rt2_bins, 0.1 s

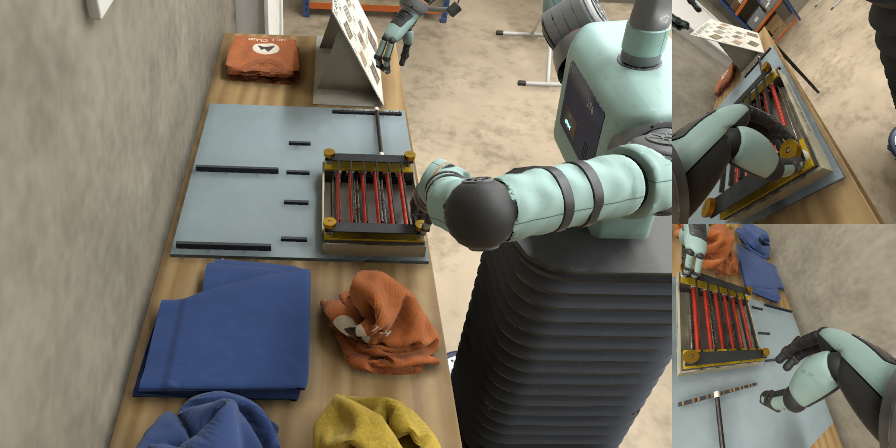R 389 -333 254, 0 0 -100, 77 63 0, 37, tips 12 14 105, 20 64 105, 5 64 105. L 343 0 79, 1 0 -100, -18 98 0, 18, tips 14 -26 104, 20 -56 105, 5 -55 104. Base. Camera 563 979 927, -4 -75 -66, -100 1 5

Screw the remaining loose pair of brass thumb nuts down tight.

0 128 128 128 128 128 128 138 128 128 128 128 128 128 128 128 128 128 128 128 127 129 114 246 128 128 128 128 128 128 128 127 128 128 128 128
